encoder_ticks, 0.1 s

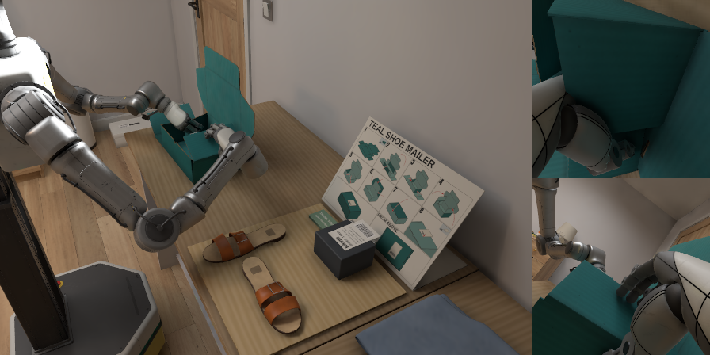R joints 28 40 -17 98 124 -71 -66, 557 -119 120, -6 73 -68, -6 68 73, 72, tips 11 7 134, 25 95 135, 6 95 135, -11 95 131. L joints 15 43 -38 126 29 -49 -42, 584 163 32, 72 5 -70, -6 100 0, 0, tips 17 -42 133, 25 -56 136, 8 -54 135, -12 -52 131. Torso joints 702. Base. Camera 163 -1292 857, 37 73 -57, 89 -45 0
2362,2503,1860,3163,3464,1240,1291,72,11,7,134,25,95,135,6,95,135,-11,95,131,2217,2543,1617,3478,2383,1494,1566,0,17,-42,133,25,-56,136,8,-54,135,-12,-52,131,702,0,0,2048

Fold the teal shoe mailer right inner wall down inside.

2376,2503,1830,3197,3421,1275,1333,72,12,8,134,25,94,135,6,95,135,-11,96,131,2191,2528,1616,3464,2342,1533,1545,0,21,-76,116,20,-34,124,6,-45,130,-11,-47,129,702,0,0,2048
